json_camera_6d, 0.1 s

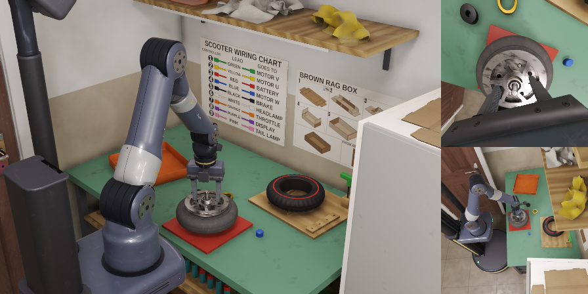R -44 155 1771, 1 89 46, 99 6 -14, 62. Base. Camera 1060, -1 -89 -45
{"arm": {"position": [-0.044, 0.155, 1.771], "rotation": [0.149, -0.453, 0.879, 0.989, 0.056, -0.139], "gripper": 0.062}, "base": [0.000, 0.000, 0.000]}

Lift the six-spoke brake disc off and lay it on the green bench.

{"arm": {"position": [-0.044, 0.162, 1.774], "rotation": [0.149, -0.455, 0.878, 0.989, 0.055, -0.139], "gripper": 0.062}, "base": [0.000, 0.000, 0.000]}
